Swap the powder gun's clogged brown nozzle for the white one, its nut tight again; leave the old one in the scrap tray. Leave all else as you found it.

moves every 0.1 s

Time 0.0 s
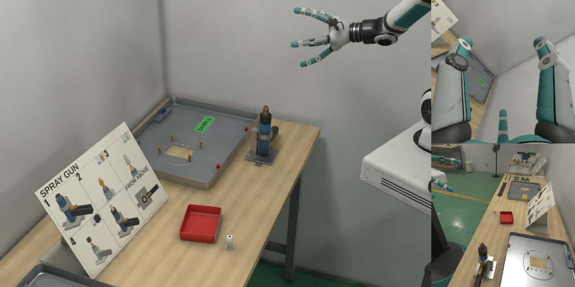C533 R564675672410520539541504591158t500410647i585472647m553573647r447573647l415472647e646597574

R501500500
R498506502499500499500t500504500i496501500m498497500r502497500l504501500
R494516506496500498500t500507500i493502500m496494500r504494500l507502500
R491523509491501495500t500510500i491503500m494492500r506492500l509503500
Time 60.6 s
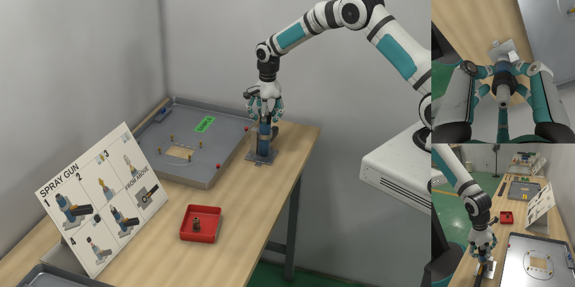C533 R539759691500600500513500599053t500465646i533489646m520528647r479528647l466489647e596638629

R501499500500448500500
R501499500500448500500
R502499500500448500500
R502499499500449500500
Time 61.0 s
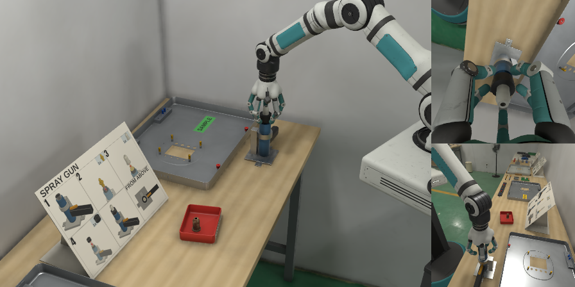C533 R539759691500600500446500584053t500465646i533489646m520528647r479528647l466489647e596638629

R501498499500449500500
R501498500500448500500
R501499500500448500500
R502499500500448500500
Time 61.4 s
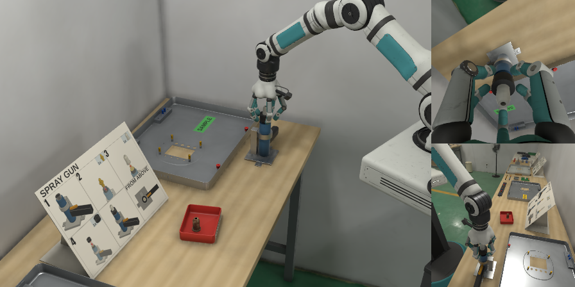C533 R539759691500600500401500511053t500465646i533489646m520528647r479528647l466489647e596638629

R501499500500448500500
R501499500500448500500
R502499499500448500500
R502499499501449501500
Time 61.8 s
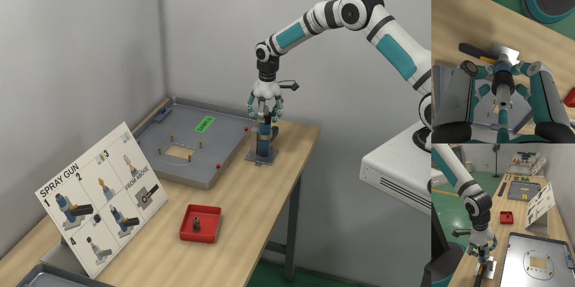C533 R539759691500600500423500436053t500465646i533489646m520528647r479528647l466489647e596638629

R501499500501449501500
R501498500500448500500
R501498500500448500500
R502499500500448500500t500502500i498501501m498498500r502498500l504501500
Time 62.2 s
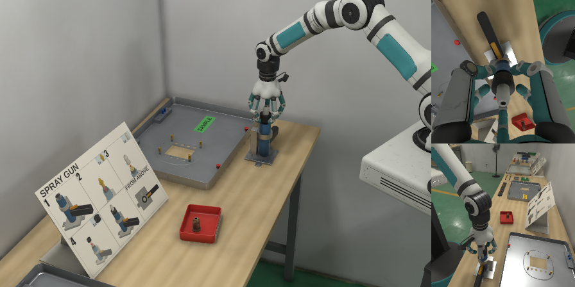C533 R539759691500600500491500400053t500465646i533489646m520528647r479528647l466489647e596638629

R502499500500448500500t500506500i495502501m496495500r504495500l507502500
R501499499500457500500t500509500i492503500m494492500r506492500l510503500
R501499499500477500500t500504500i495502500m497496500r503496500l506502500
Rt500504500i494502500m497496500r503496500l505502500
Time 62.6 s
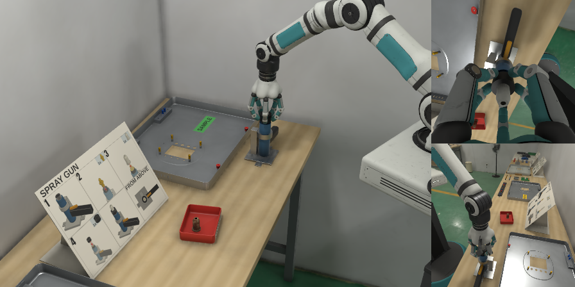C533 R539759691500600500549500413039t500472647i527491647m516523647r484522647l474492647e596638629

Rt500503499i495501498m497496498r503496498l505502498
Rt500512494i483505491m490485491r510486491l517506490
Rt500520489i473508483m484477483r517478483l528509482
Rr516478484l527509483
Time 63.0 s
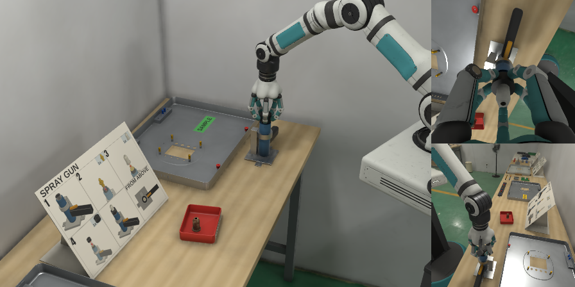C533 R539759691500600500549500413035t500474646i525492646m515521646r485520645l476492646e596638629

R502498500500508500500t500519490i473508484m484477484l527509483
R502498500500528500500t500520489i472508483m484476483r517477484l528509482
R502498500500545500500r517477483l529509482
R502498500500551500500
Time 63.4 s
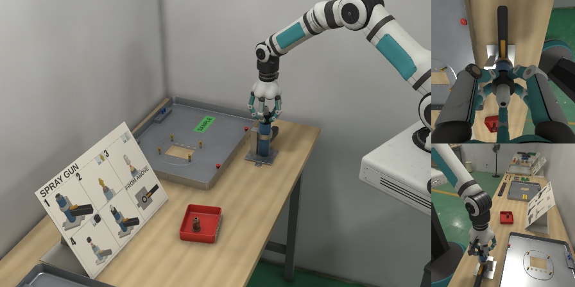C533 R539759691500600500513500401035t500474646i525492646m515521646r485520645l476492646e596638629

R502498500500552500500
R502498500500552500500
R502498500500552500500
R502498499500552500500
